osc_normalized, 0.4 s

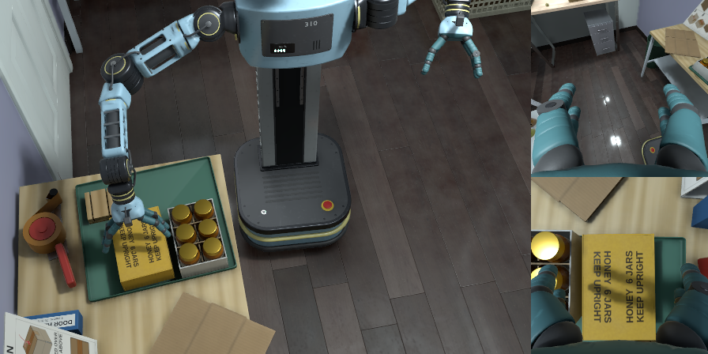R 564 -484 893, 43 8 -90, 17 -99 0, 112, tips 19 -84 120, 19 83 120, -19 84 120, -19 -84 120. L 330 367 1185, 80 -18 -57, -25 -97 -4, 112, tips 19 66 131, 19 -66 131, -19 -66 131, -19 66 131. Base. Camera 1488 -185 2547, -55 3 -84, 10 99 -3

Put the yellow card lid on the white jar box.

[-0.008, -0.002, -0.165, 0.000, 0.000, 0.000, -1.00, 0.000, 0.000, 0.000, 0.000, 0.000, 0.000, 0.000, 0.000, 0.000, 0.000, 0.000, 0.000, 0.000, 0.000, 0.000, 0.000, 0.000, 0.000, -1.00, 0.000, 0.000, 0.000, 0.000, 0.000, 0.000, 0.000, 0.000, 0.000, 0.000, 0.000, 0.000, 0.000, 0.000, 0.000]
